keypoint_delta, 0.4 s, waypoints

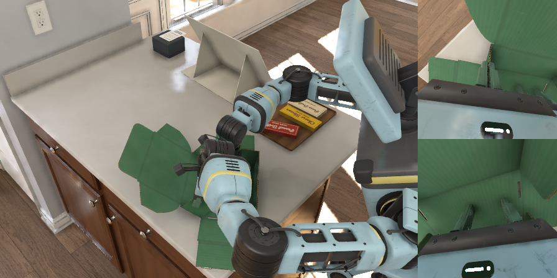R 43 954 886, -10 100 2, 16 0 99, 59. L -39 893 733, -28 96 3, 12 0 99, 3. Base. Camera 969, 0 66 75, 100 0 0

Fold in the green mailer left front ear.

R500515501497500495501500504 L587531490432467515430467506 B500500500
